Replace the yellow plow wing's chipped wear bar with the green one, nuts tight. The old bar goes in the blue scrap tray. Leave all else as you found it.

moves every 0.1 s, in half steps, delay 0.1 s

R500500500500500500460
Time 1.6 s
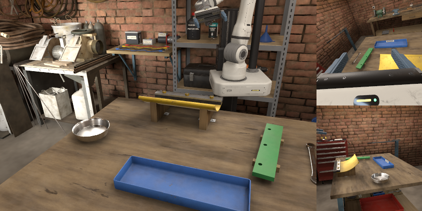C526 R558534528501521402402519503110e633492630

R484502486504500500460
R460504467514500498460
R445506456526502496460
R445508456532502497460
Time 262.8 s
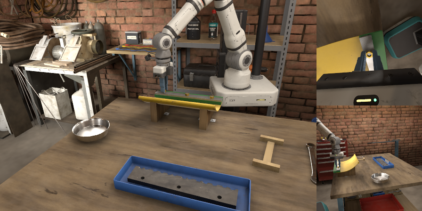C526 R503611523500600500567500574016e571501562

R501504498500618500500
R499504497502618501500
R499504497502620501500
R499504497500620500500
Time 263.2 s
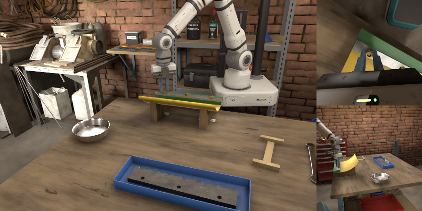C526 R503611523500600500600500501016e571501562

R499504497499618502500
R498504499499618502500
R498504499500620500500
R498504499500620500500
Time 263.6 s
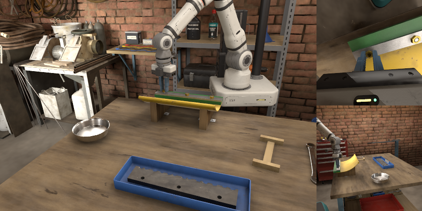C526 R503611523500600500567500426016e571501562

R498504499500618500500
R498504499499618502500
R498504499499620502500
R498504499500620500500
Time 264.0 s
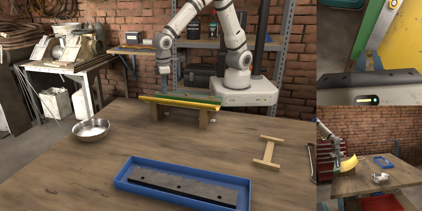C526 R503611523500600500490500400016e571501562

R498504499500618500500
R498504499502618501500
R498504499502618501500
R497504501500620500500
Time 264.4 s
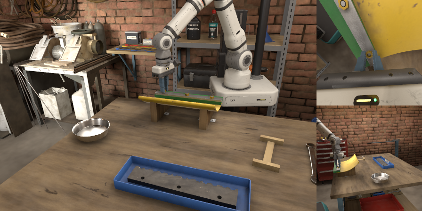C526 R503611523500600500420500440016e570501562

R497504501499620502500
R497504501501618503500
R497504501502618501500
R500504500500618500500
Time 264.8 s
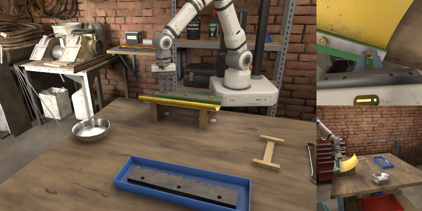C526 R503611523500600500402500519016e570501562

R500504500500612500510
R500504500502574501509
hold
hold
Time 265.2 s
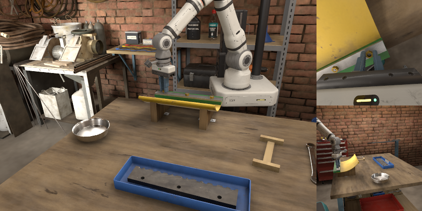C526 R503612523500600500432500574025e570501562

R500498500500492500500
R500498500498456499500
R500500500498416499500
R499500502500392500500
